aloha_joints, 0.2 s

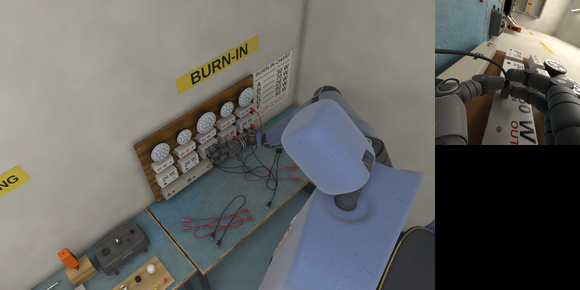R joints 57 56 -114 72 49 48 72, 784 -362 160, 40 92 -2, -18 10 98, 4, tips 0 -17 159, 15 7 160, -15 13 160. Torso joints 920. Base. Camera 8 395 1424, 47 -50 -73, -78 -61 -8
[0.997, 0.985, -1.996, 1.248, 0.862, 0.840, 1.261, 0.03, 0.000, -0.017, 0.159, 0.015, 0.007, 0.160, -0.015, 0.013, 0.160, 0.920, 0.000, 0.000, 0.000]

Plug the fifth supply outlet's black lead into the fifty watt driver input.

[0.993, 0.973, -1.981, 1.220, 0.863, 0.861, 1.279, 0.00, 0.000, -0.003, 0.150, 0.015, -0.005, 0.153, -0.015, 0.002, 0.154, 0.920, 0.000, 0.000, 0.000]
